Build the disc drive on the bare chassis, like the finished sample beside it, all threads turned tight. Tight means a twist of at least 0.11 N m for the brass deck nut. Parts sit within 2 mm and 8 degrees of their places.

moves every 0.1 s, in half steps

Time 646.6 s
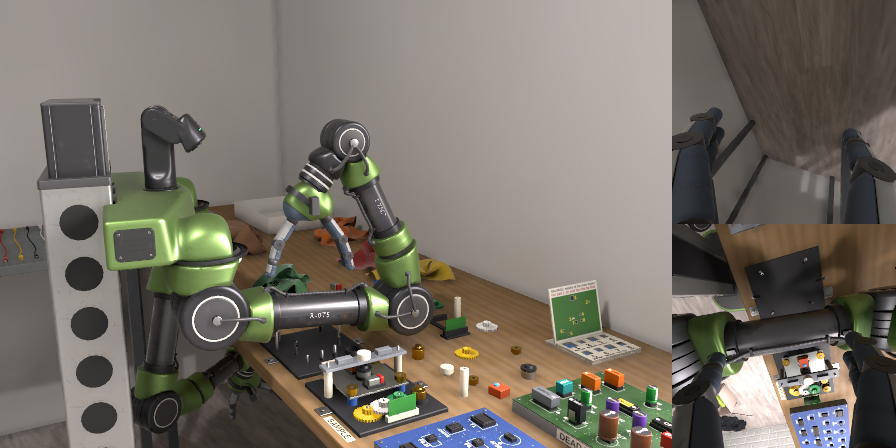C513 R484588542499600500595501532126t500425646i512574647m488574647e528613558 L436737693521588543409534475126t500575645i512426647m488426647e388691605

R497500499
hold
L507500497501502497500
L519502495502504495500
L537504490501508491500
L554508485502512488500
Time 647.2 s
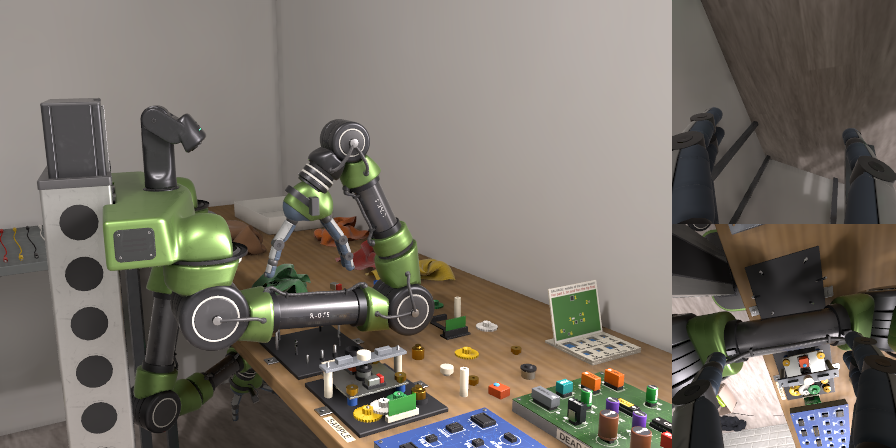C513 R484588542499600500595501532126t500425646i512574647m488574647e527613558 L439737692523587544409536477126t500575645i512426647m488426647e387691606

L573510478502514482500
L588510467502518478500
L603510455500520474500
L603510446500516472500
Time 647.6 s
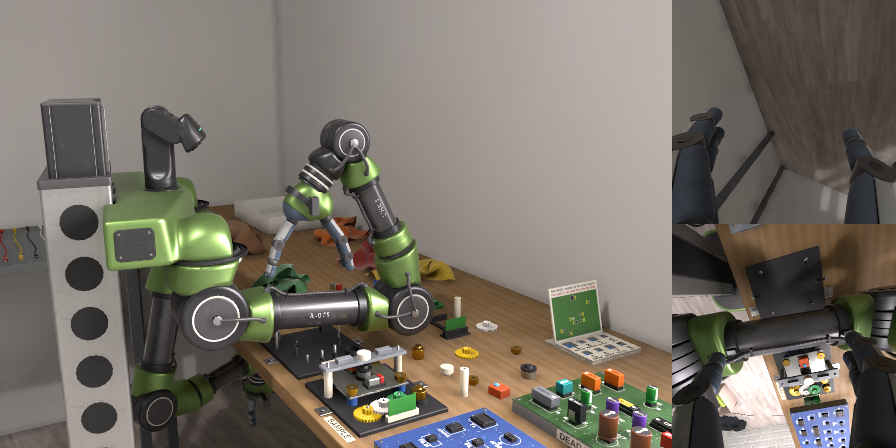C513 R484588542499600500595501532126t500425646i512574647m488574647e527613558 L453739688536583542412546486126t500575645i512426647m488426647e384691609

L567516446501498476500
L515524447503476481500
L463538446504458488500
L424552440502446495500
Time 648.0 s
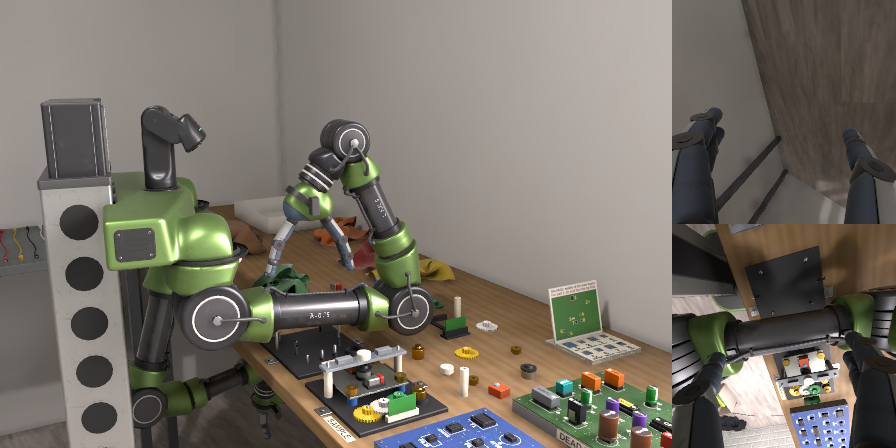C513 R484588542499600500595501532126t500425646i512574647m488574647e527613558 L459743679542578547419555480126t500575645i512426647m488426647e377690610

L397560435501442497500
L375562433501438502500
L358558434501436504500
L344552437505436507500
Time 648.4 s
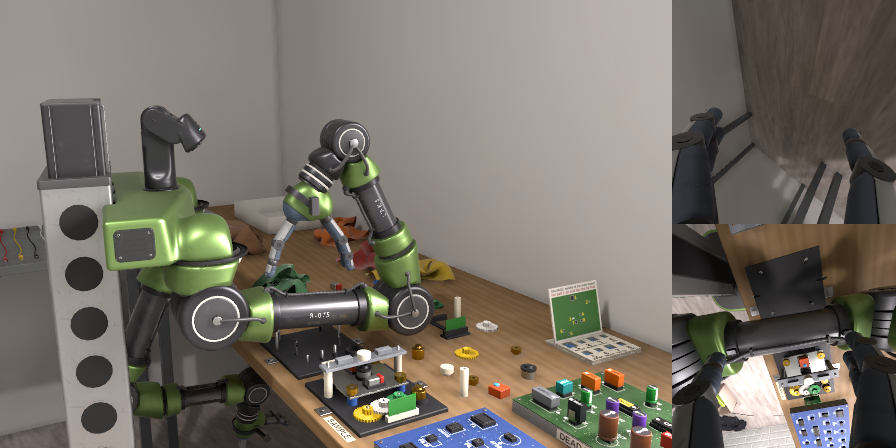C513 R484588542499600500595501532126t500425646i512574647m488574647e527613558 L441753668523577559431556454126t500575645i512426647m488426647e363683608

L331544442508436510500
L322534448511436513500
L319522455516436513500
L317512462519440514500
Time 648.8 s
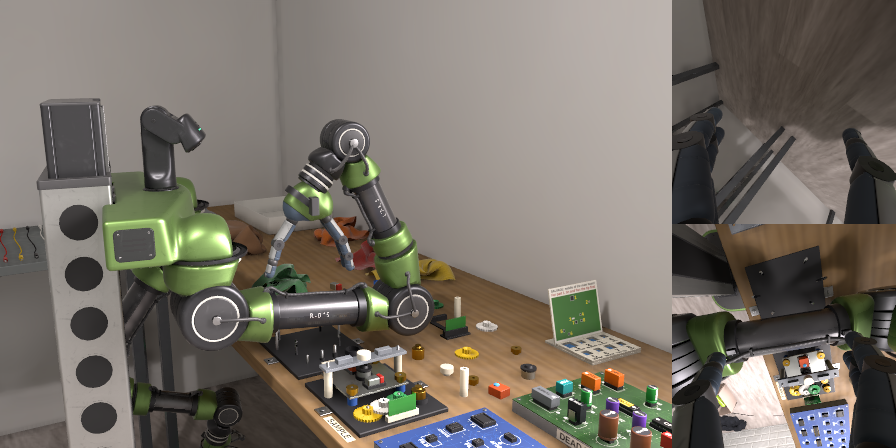C513 R484588542499600500595501532126t500425646i512574647m488574647e527613558 L412759659496574567448555435126t500575645i512426647m488426647e347674611

L320502468519442516500
L328494473521446515500e435442532
L339486480523450515500e443446535
L352480485523456515500
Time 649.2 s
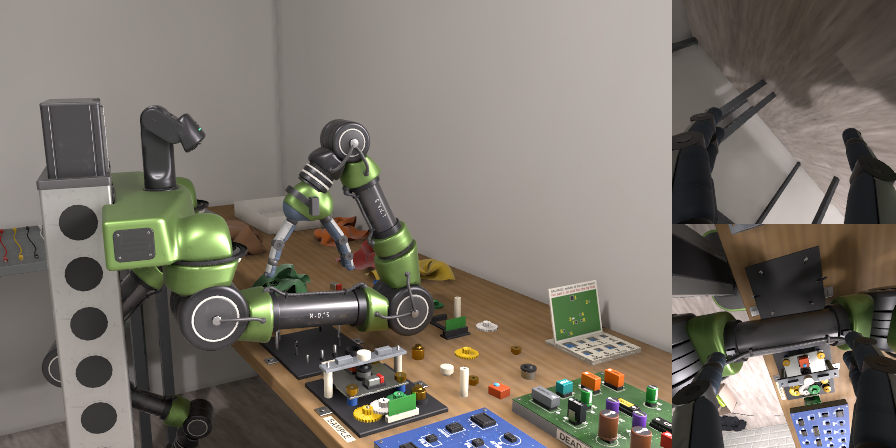C513 R484588542499600500595501532126t500425646i512574647m488574647e527614558 L382759654468565569464560428126t500575645i512426647m488426647e336664616

L366478488522460513500
L375478489518466512500
L388478488516470513500
L406482490511476513500
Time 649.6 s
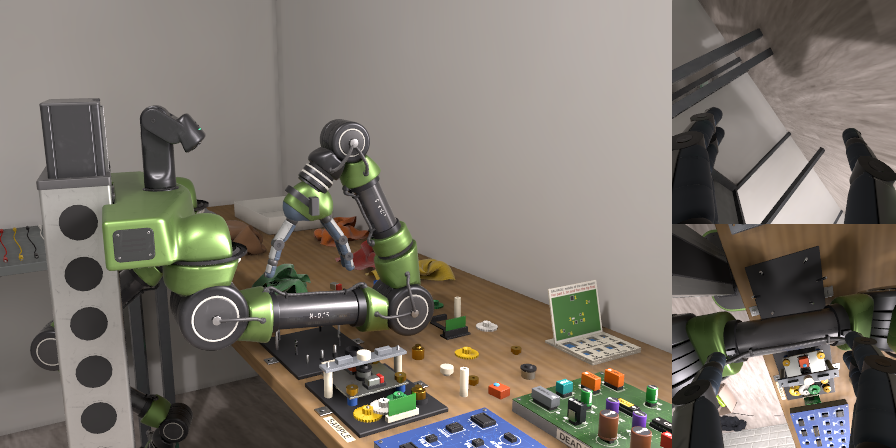C513 R484588542499600500595501532126t500425646i512574647m488574647e527614558 L361755652449554567475565429126t500575645i512426647m488426647e329657621

L430484491510482509500
L457490495
hold
L493498498
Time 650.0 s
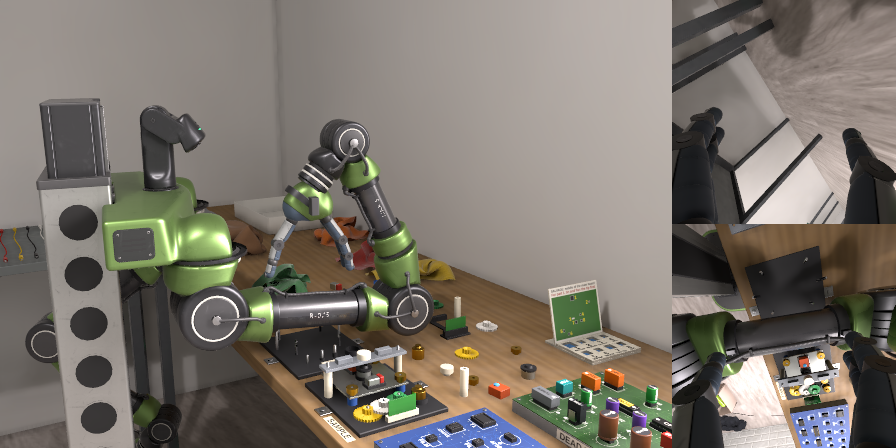C513 R484588542499600500595501532126t500425646i512574647m488574647e527614558 L352753651442549565478567430126t500575645i512426647m488426647e327653623

hold
hold
hold
R499498498
R500494500 L500496500
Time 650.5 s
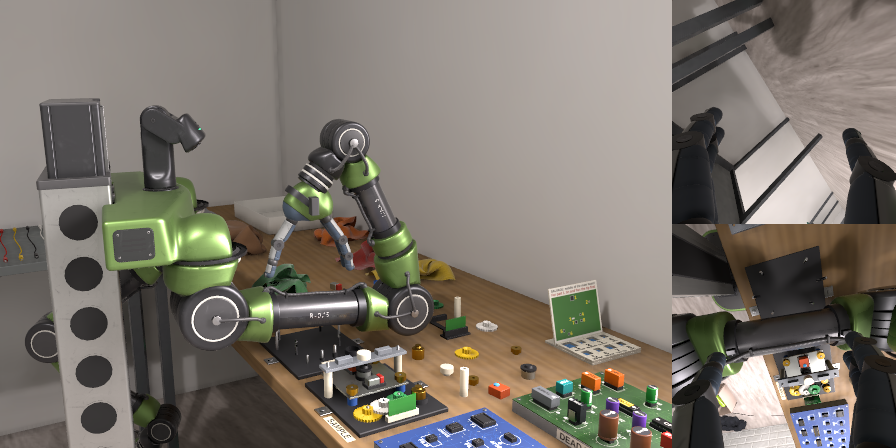C513 R484588542499600500595501532126t500425646i512574647m488574647e527614558 L351753650442549565478567429126t500575645i512426647m488426647e327653622

R500488500e500488500 L500488500e501490504
R499480498e500480500 L500480500e501482504
R497472499e500472500 L500472500e501472502
R497466499e500466500 L499466498e503466501
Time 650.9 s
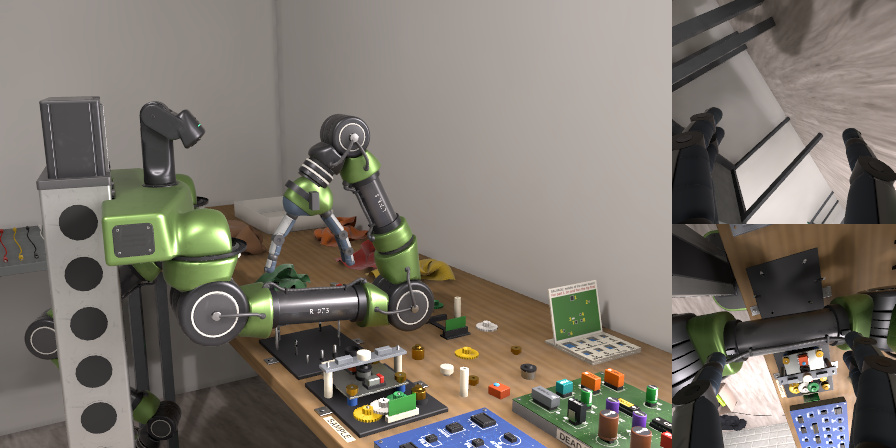C513 R484585542499600500595501532126t500425646i512574647m488574647e528611558 L351750650442549565478567429126t500575645i512426647m488426647e326651623

R497456499e500456500 L499456498e501456502
R499448498e500448500 L499448498e500450500
R499440498e500440500 L500440500e498444501
R499434498e502434499 L500434500e496440501
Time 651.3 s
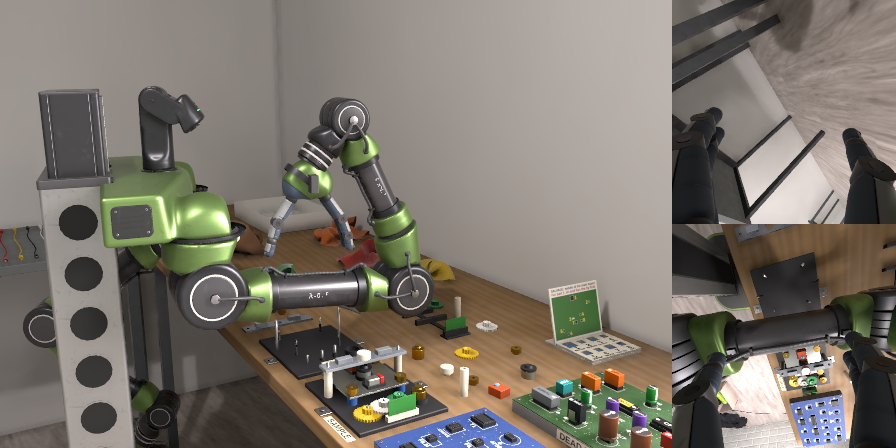C513 R484577542499600500595501532126t500425646i512574647m488574647e528603558 L351742650442549565478567429126t500575645i512426647m488426647e326643623

R499438498e500438500 L498438501e498442501
R497442499e500442500 L497442499e498444501
R497446499e500446500 L500446500e500448500
R497446499e500446500 L500446500e500448500
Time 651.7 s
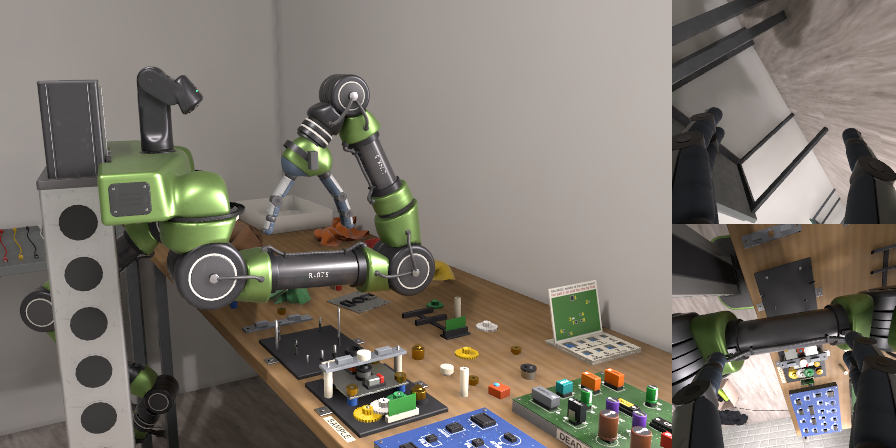C513 R484567542499600500595501532126t500425646i512574647m488574647e528592558 L351732650442549565478567429126t500575645i512426647m488426647e326633623

R500448500e500448500 L500448500e502450499
R500448500e500448500 L499448498e500448500
R499450498e500450500 L499450498e502450499
R497446499e500446500 L499446498e500448500
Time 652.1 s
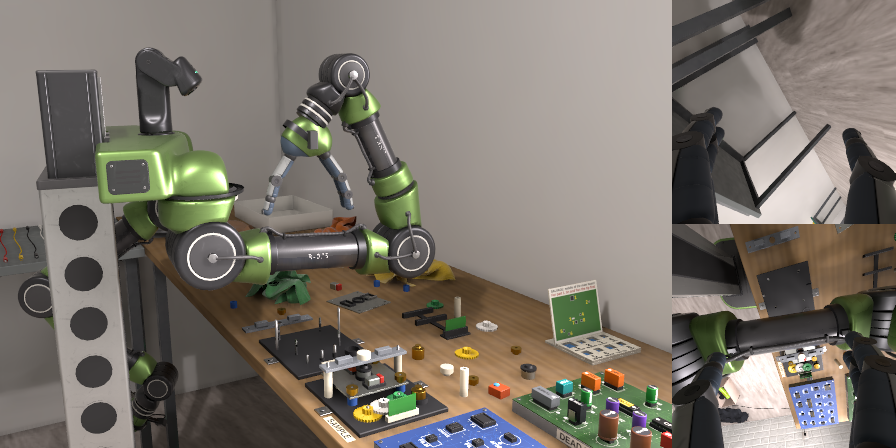C513 R484559542499600500595501532126t500425646i512574647m488574647e528584558 L351724650442549565478567429126t500575645i512426647m488426647e326624623

R497446499e500446500 L500448500e501448502
R497448499e500448500 L500448500e501448502
R499448498e500450500 L500450500e503450501
R499450498e500450500 L500448500e503450501
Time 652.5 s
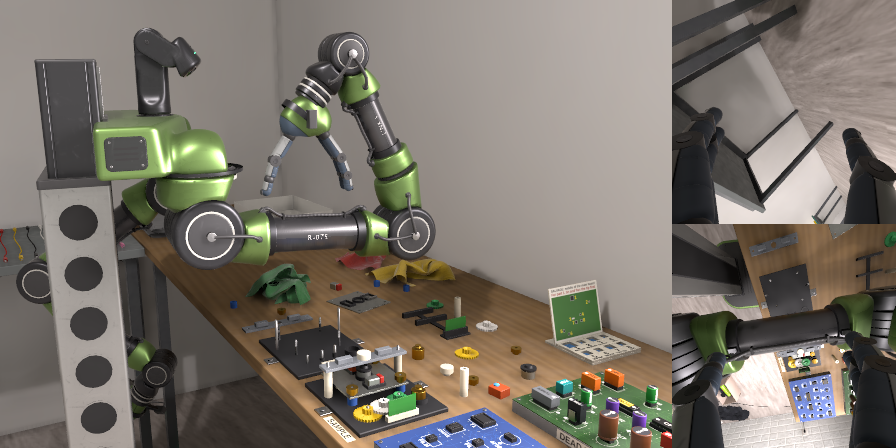C513 R484550542499600500595501532126t500425646i512574647m488574647e528575558 L351715650442549565478567429126t500575645i512426647m488426647e326616623

R499444498e500446500 L499444498e500446500
R499444498e500446500 L499444498e500446500
R497444499e500446500 L497446499e500446500
R497448499e500448500 L498448501e501448502
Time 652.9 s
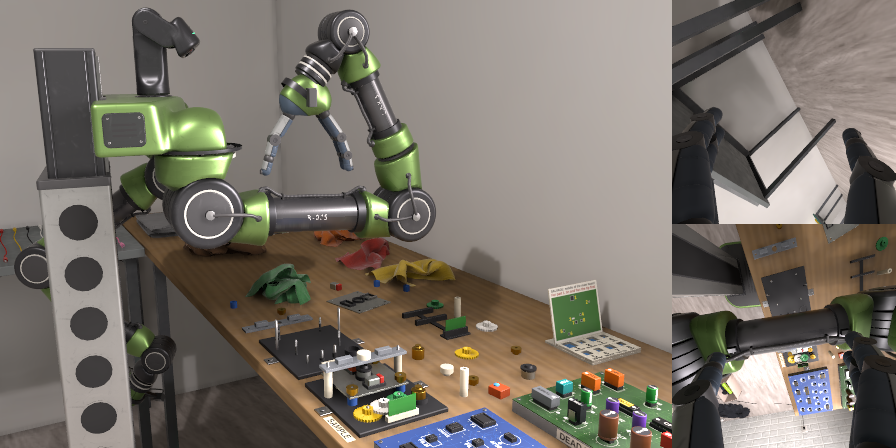C513 R484541542499600500595501532126t500425646i512574647m488574647e528566558 L351706650442549565478567429126t500575645i512426647m488426647e326607623

R497448499e500448500 L500448500e501448502
R499448498e500448500 L500448500e503448501
R499444498e500444500 L499444498e502446499
R499444498e500446500 L499444498e500446500
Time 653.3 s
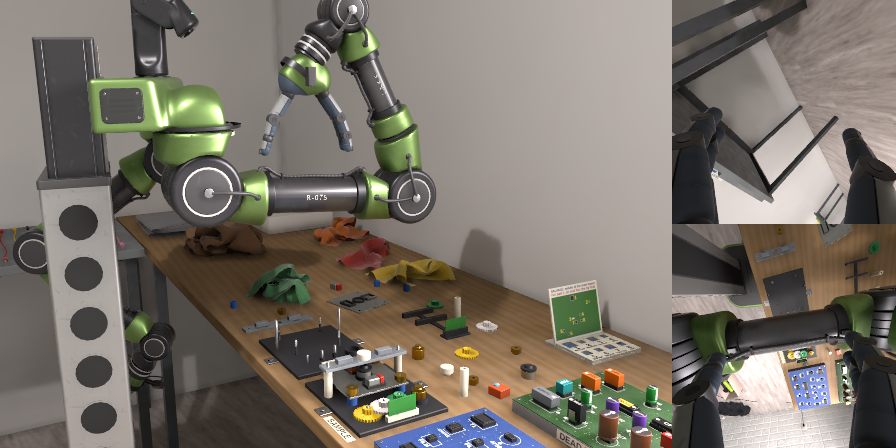C513 R484532542499600500595501532126t500425646i512574647m488574647e528557558 L351697651442549565478567429126t500575645i512426647m488426647e326598623

R497446499e500446500 L499446498e500448500
R497448499e500448500 L499448498e500450500
R497450499e500450500 L500448500e500450500
R499450498e500450500 L498450501e501450502
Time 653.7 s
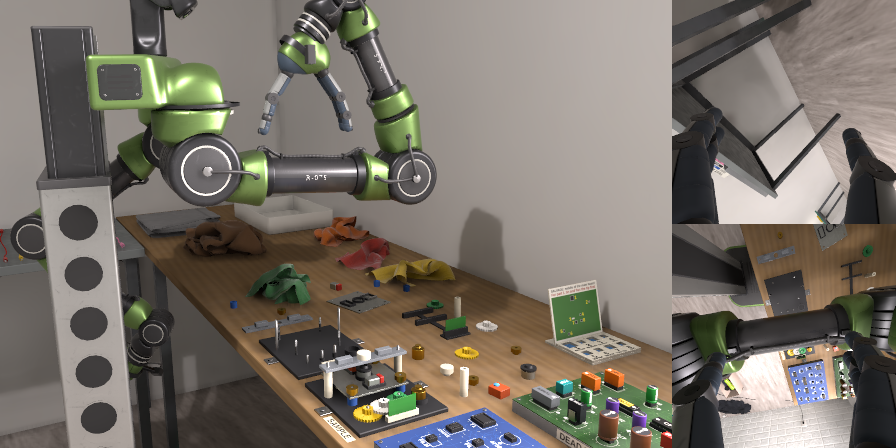C513 R484523542499600500595501532126t500425646i512574647m488574647e528549558 L351688650442549565478567429126t500575645i512426647m488426647e326589623

R499448498e500448500 L498448501e501448502
R499448498e500448500 L499448498e503448501
R497444499e500444500 L499444498e502446499
R497444499e500444500 L499444498e502446499
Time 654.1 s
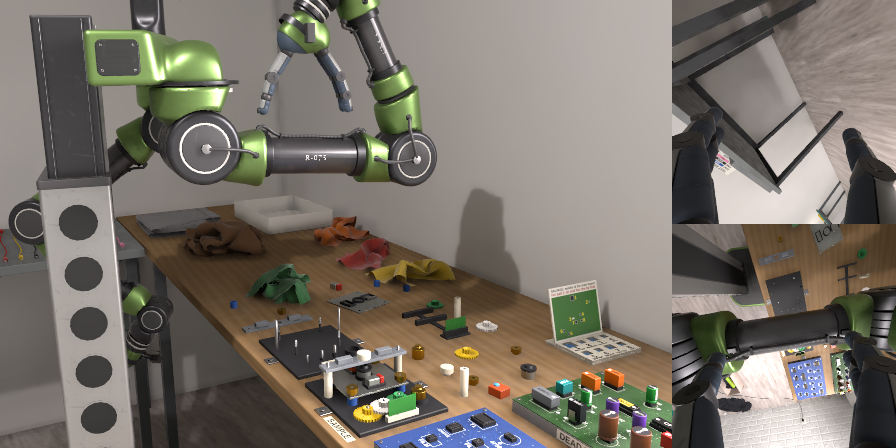C513 R484515542499600500595501532126t500425646i512574647m488574647e528540558 L351680650442549565478567429126t500575645i512426647m488426647e326581623

R497446499e500446500 L499446498e500446500
R499446498e500446500 L499446498e500448500
R499448498e500448500 L500448500e501450502
R499448498e500448500 L500448500e501450502
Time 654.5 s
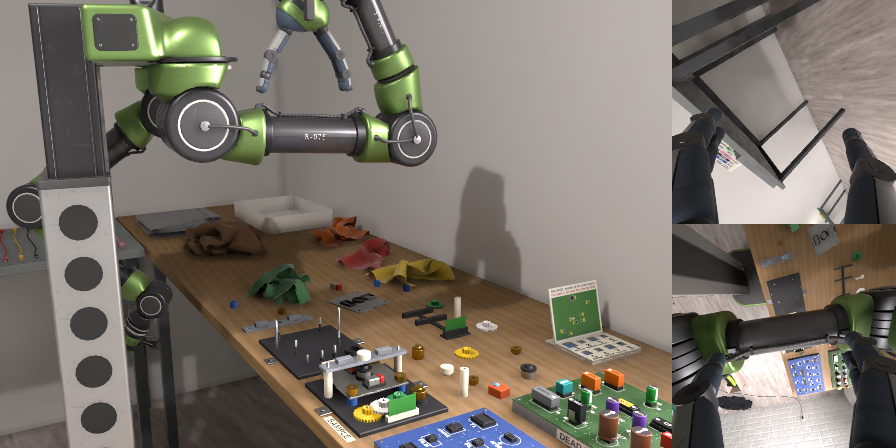C513 R484506542499600500595501532126t500425646i512574647m488574647e528531558 L351671650442549565478567429126t500575645i512426647m488426647e326572623

R497448499e500450500 L498450501e501450502
R497448499e500450500 L497450499e502450499
R497448499e500450500 L497448499e502450499
R499450498e500450500 L499448498e502450499
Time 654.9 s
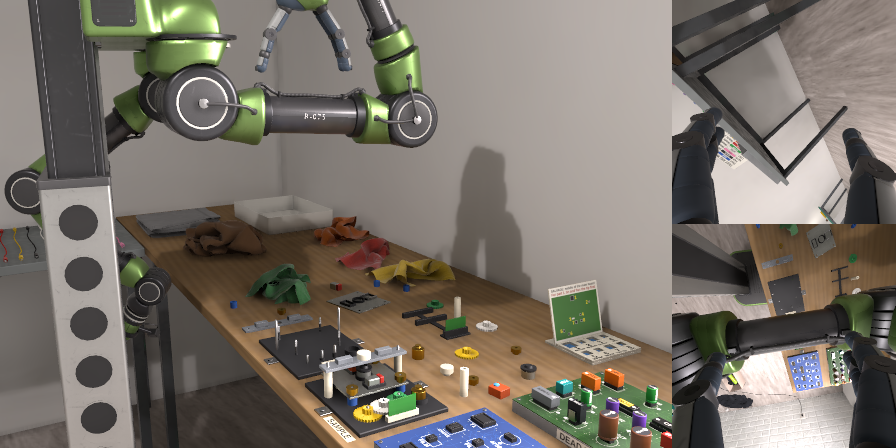C513 R484497542499600500595501532126t500425646i512574647m488574647e528523558 L351663651442549565478567429126t500575645i512426647m488426647e326563623

R499452498e500452500 L499452498e503452501
R499458498e498458501 L499458498e504456500
R497464499e498466501 L499466498e505462502
R497474499e498474501 L499474498e504472500
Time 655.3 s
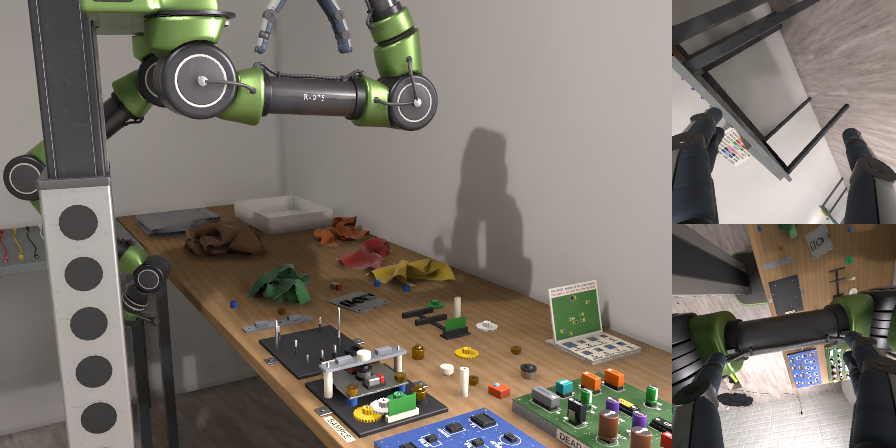C513 R484490542499600500595501532126t500425646i512574647m488574647e528516558 L351655650442549565478567429126t500575645i512426647m488426647e326556623

R497482499 L500482500e503482501
hold
hold
hold
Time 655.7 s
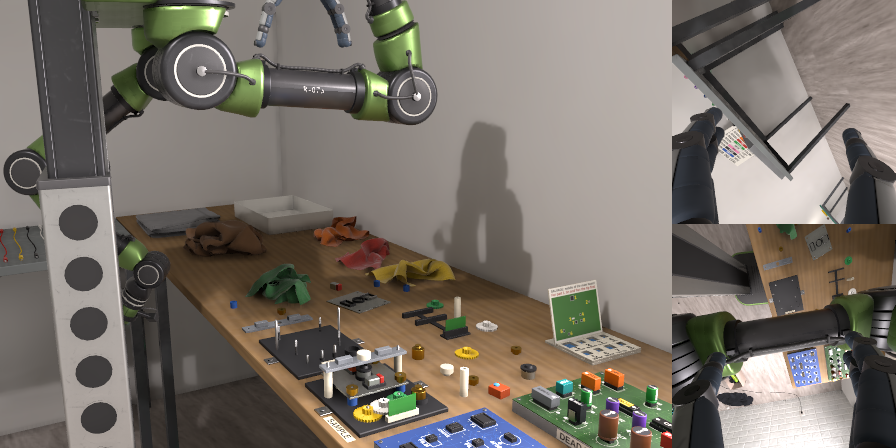C513 R484488542499600500595501532126t500425646i512574647m488574647e527514558 L352653651442549565478567429126t500575645i512426647m488426647e327554623

hold
R499492498e500492500 L497492499e500494500
R499480498e500480500 L497480499e500480500
R499462498e500464500 L497462499e500464500
R497446499e500446500 L499446498e498450501
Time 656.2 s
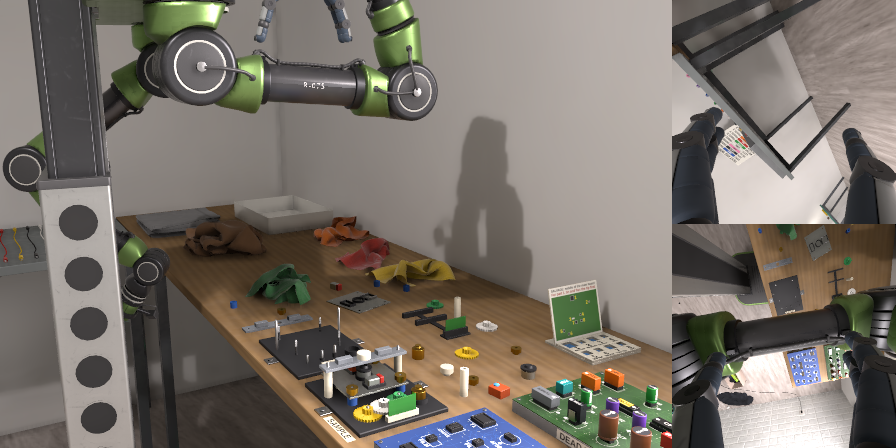C513 R485485542499600500595501532126t500425646i512574647m488574647e528511558 L351651651442549565478567429126t500575645i512426647m488426647e326551623

R497436499e501436502 L499436498e496442501
R497438499e500438500 L499438498e498442501
R497438499e500438500 L497438499e498442501
R497444499e500444500 L497444499e500446500
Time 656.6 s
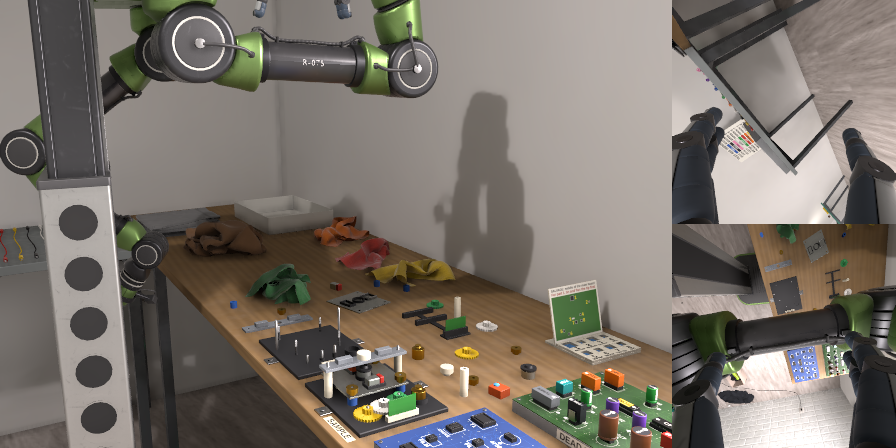C513 R484475542499600500595501532126t500425646i512574647m488574647e528501558 L351640650442549565478567429126t500575645i512426647m488426647e326541623

R499448498e500448500 L499446498e500448500
R499448498e500450500 L500448500e502450499
R499452498e500452500 L500452500e503452501
R497462499e499462498 L499462498e507458502
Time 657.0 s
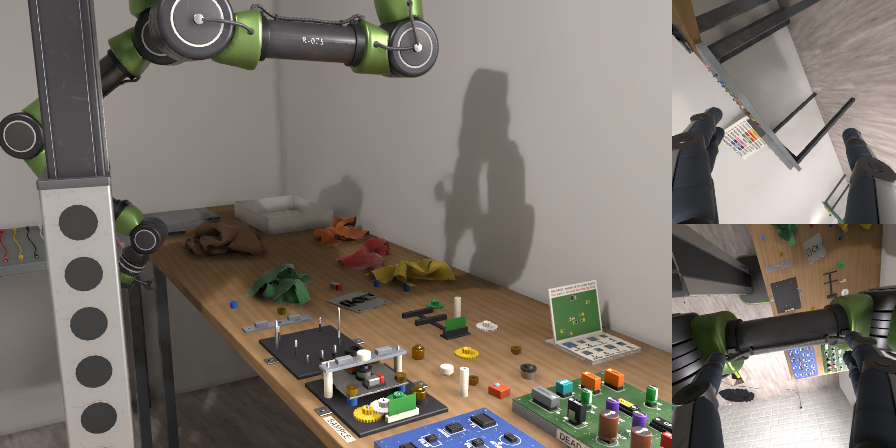C513 R485467542499600500595501532126t500425646i512574647m488574647e528492558 L351632651442549565478567429126t500575645i512426647m488426647e326532623

R497478499 L499478498
hold
hold
hold
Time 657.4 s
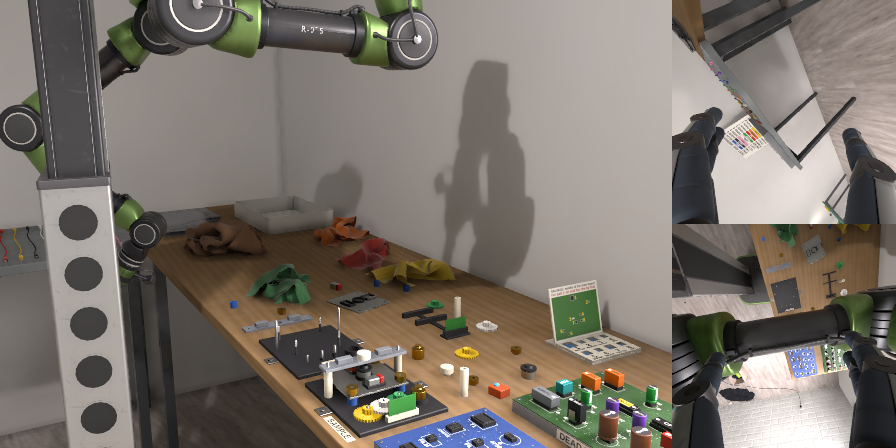C513 R484464542499600500595501532126t500425646i512574647m488574647e527490558 L351629650442549565478567429126t500575645i512426647m488426647e327529622

hold
hold
R497500499499500503500
R496502500500502504500
R496504500499504509500
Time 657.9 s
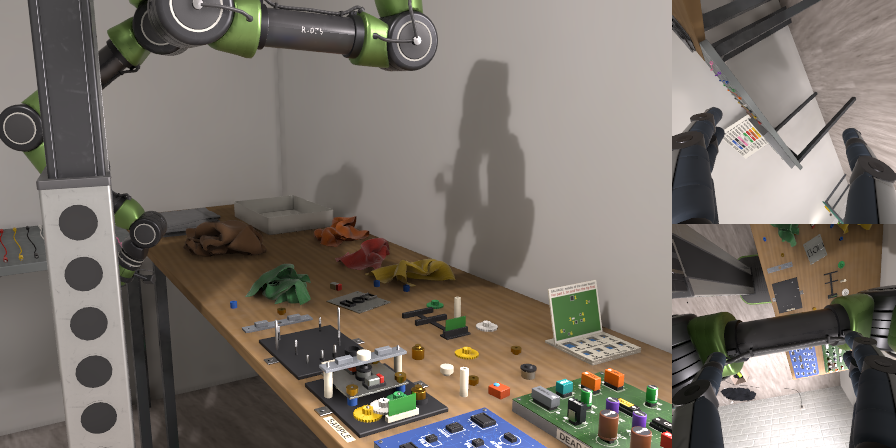C513 R484464542498600500595502532126t500425646i512574647m488574647e527490558 L351629650442549565478567429126t500575645i512426647m488426647e327529622

R494506500498504512500
R492508501496506517500
R493510503495506519500
R491512506494508524500
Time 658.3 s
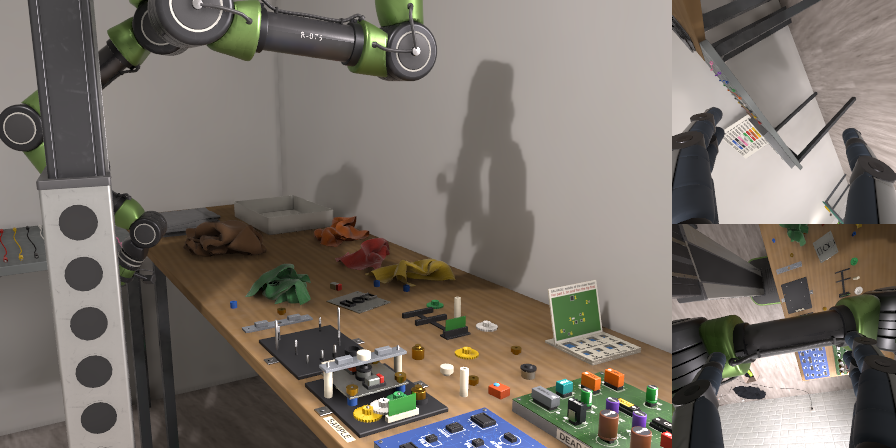C513 R483466543488599497595512528126t500425646i512574647m488574647e527495557 L351629650442549565478567429126t500575645i512426647m488426647e327529622

R490514506493508526500
R488514507494510528500
R488514509494510533500
R487514511492512535500
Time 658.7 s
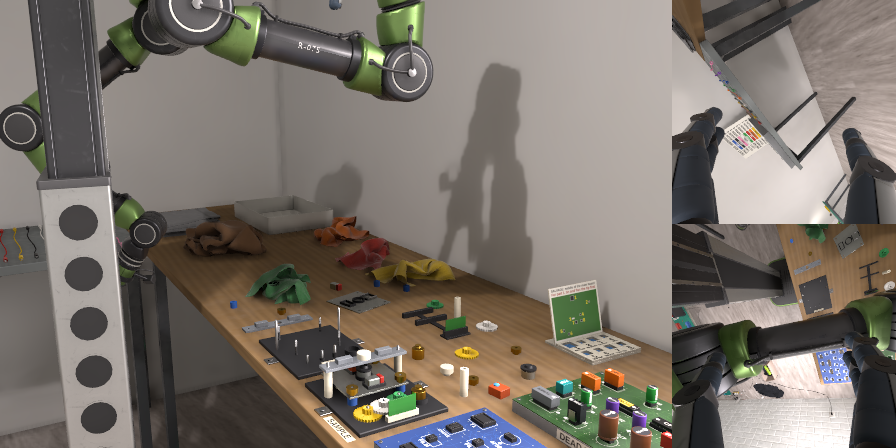C513 R481468544471596494593529522126t500425646i512574647m488574647e525503556 L351629650442549565478567429126t500575645i512426647m488426647e327529622

R488516513492514540500
R489516515491514542500
R490514517490516545500
R490514519489516547500
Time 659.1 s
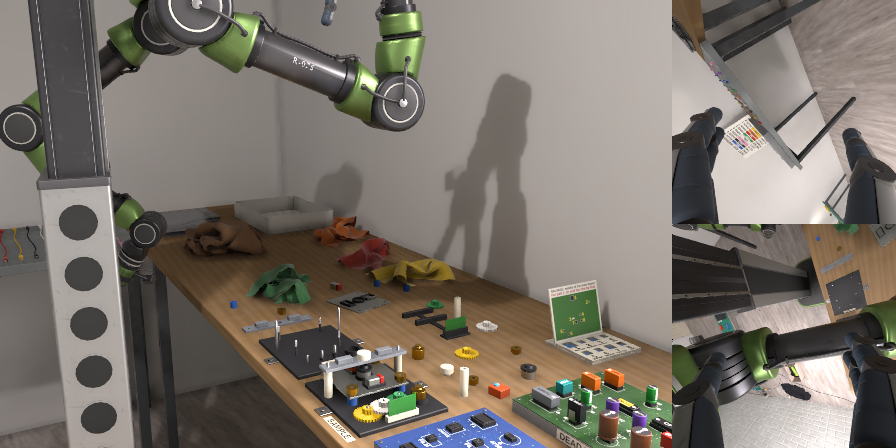C513 R479470547449585492585552512126t500425646i512574647m488574647e521516553 L351629650442549565478567429126t500575645i512426647m488426647e327529622

R492514523488518550500
R493514526486520553500
R496516527485520555500
R501516530484522558500
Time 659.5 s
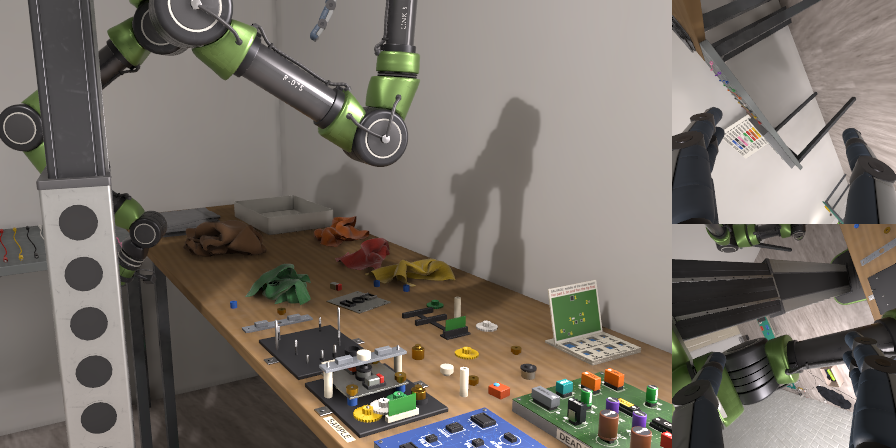C513 R478473551425565493566575499126t500425646i512574647m488574647e514531549 L351629650442549565478567429126t500575645i512426647m488426647e327529622

R505518535485524560500
R510520537483524560500
R514522540482526563500
R519528542481526566500
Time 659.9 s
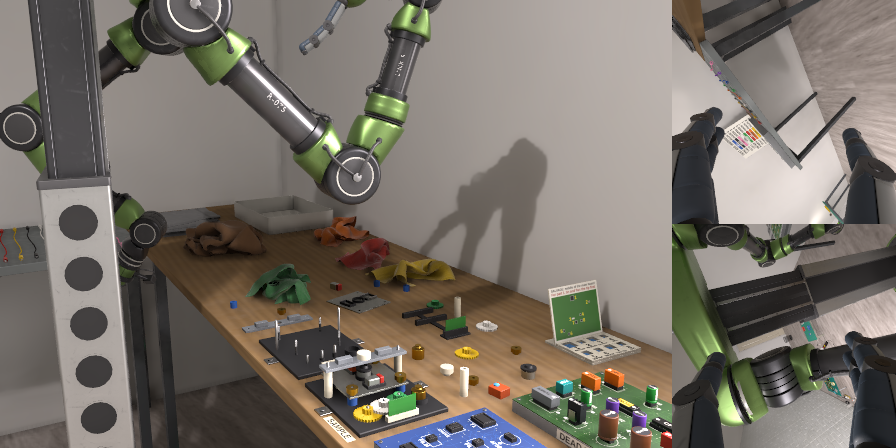C513 R479475558406534499534592483126t500425646i512574647m488574647e501546544 L351629650442549565478567429126t500575645i512426647m488426647e327529622

R524534544481528566500
R529540547479530566500
R534548547477530567500
R538558547476532570500
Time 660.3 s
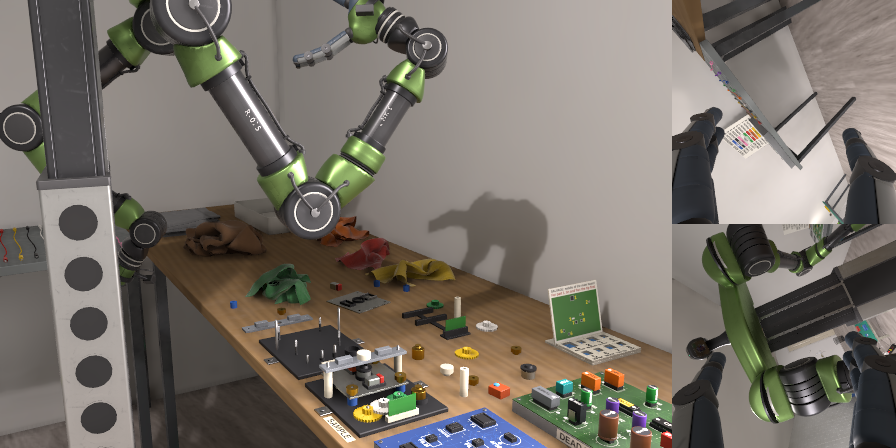C513 R484481566401497514493594468126t500425646i512574647m488574647e484560537 L351629650442549565478567429126t500575645i512426647m488426647e327529622

R541570548476532570500
R542582546474532570500
R539594545471532569500
R538606541471534569500
